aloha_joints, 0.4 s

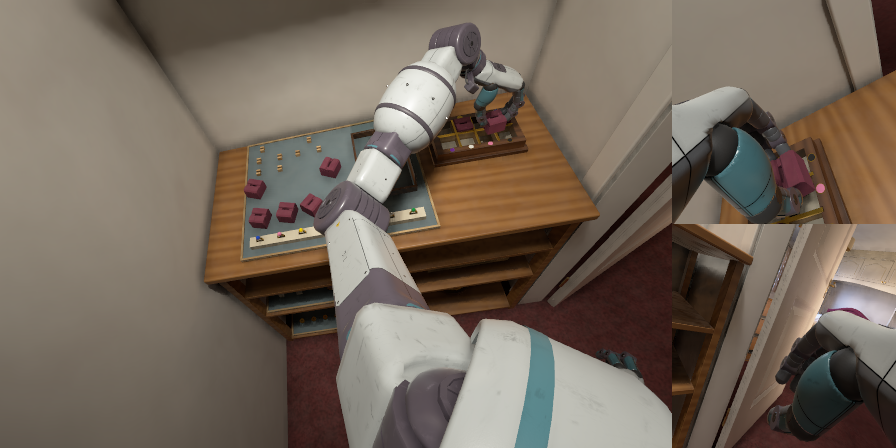R joints 1 27 -43 109 -72 -47 103, 428 -70 623, 56 12 -82, 83 -17 53, 30, tips 21 33 154, 30 83 155, 6 83 154. L joints 64 39 -23 74 72 -76 -40, 837 362 920, 2 -4 -100, -67 74 -4, 40, tips 21 -27 153, 29 -87 154, 5 -88 154. Torso joints 494. Base. Camera 61 249 1604, 38 40 -83, 51 -84 -18
[1.119, 0.673, -0.404, 1.284, 1.248, -1.320, -0.703, 0.34, 0.021, -0.027, 0.153, 0.029, -0.087, 0.154, 0.005, -0.088, 0.154, 0.015, 0.479, -0.756, 1.906, -1.253, -0.818, 1.806, 0.25, 0.021, 0.033, 0.154, 0.030, 0.083, 0.155, 0.006, 0.083, 0.154, 0.494, 0.000, 0.000, 0.000]

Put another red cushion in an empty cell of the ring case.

[1.206, 0.575, -0.451, 1.103, 1.264, -1.324, -0.887, 0.21, 0.023, -0.044, 0.149, 0.029, -0.074, 0.151, 0.006, -0.081, 0.152, 0.015, 0.480, -0.756, 1.907, -1.254, -0.817, 1.807, 0.25, 0.021, 0.033, 0.154, 0.030, 0.083, 0.155, 0.006, 0.083, 0.154, 0.494, 0.000, 0.000, 0.000]
